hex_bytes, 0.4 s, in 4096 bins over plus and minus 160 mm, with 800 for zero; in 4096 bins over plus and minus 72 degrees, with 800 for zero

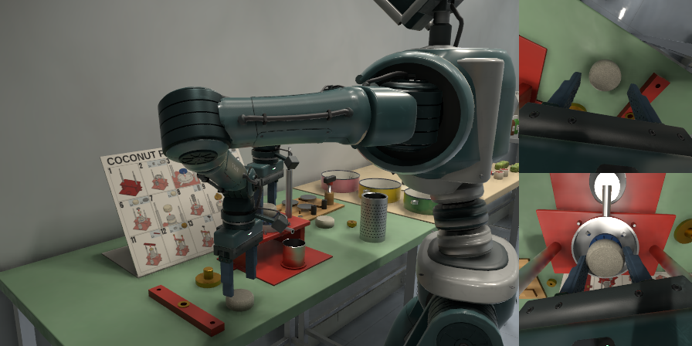R 14 360 1102, 0 100 0, -50 0 -87, 55. L -41 431 848, 0 100 0, -50 0 -86, 75. Base. Camera 485, 0 24 97, 100 0 0

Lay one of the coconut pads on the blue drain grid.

7FF7FB8B880080080084B800800800800800800528800800800
